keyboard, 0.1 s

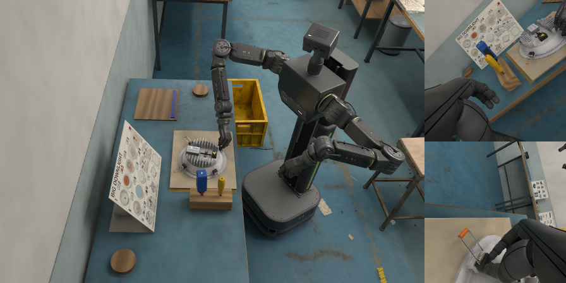R 113 1367 1227, -36 90 -24, 54 -1 -84, 1, tips 11 29 105, 13 48 105, 6 38 53, -9 35 48, -18 35 43. L 380 1181 916, 0 100 0, 99 0 11, 53, tips 13 -7 104, 20 -72 105, 5 -72 105, -9 -34 55, -18 -32 50. Base. Camera 1410, 4 74 68, 100 -5 0

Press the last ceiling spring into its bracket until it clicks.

R> r5 x1 thumb -1 -6 2 index -1 6 2 middle 0 0 1 ring 1 -1 2 little 1 0 2
